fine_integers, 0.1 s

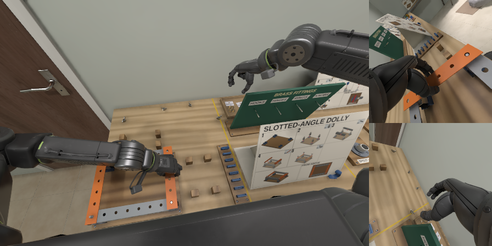R 491 -262 310, 0 0 -100, 86 50 0, 40, tips 12 13 104, 20 66 106, 5 66 105, -8 34 55, -18 32 50. L 281 22 105, 1 4 -100, 0 100 4, 30, tips 12 -18 104, 20 -61 106, 5 -61 106, -9 -36 47, -18 -35 43. Base. Head -9 54. Camera 125 -12 644, 57 -9 -81, -15 -99 0
49052,-26224,30991,15639,27237,22,4005,1230,1311,10449,1982,6563,10579,481,6588,10536,-827,3385,5548,-1800,3248,4992,28054,2181,10481,-49,31285,661,3037,1205,-1800,10419,2001,-6085,10565,500,-6109,10558,-893,-3614,4701,-1831,-3504,4317,0,0,0,-1503,9497

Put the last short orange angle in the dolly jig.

49056,-26243,30985,15639,27237,5,4060,1216,1312,10445,1980,6569,10579,479,6590,10533,-831,3377,5551,-1729,3266,5036,28030,2243,9978,-43,31287,654,1560,1433,-4374,9557,1841,-4588,10169,457,-4828,10123,-910,-3635,4664,-1795,-3491,4332,-5,10,1,-1504,9495
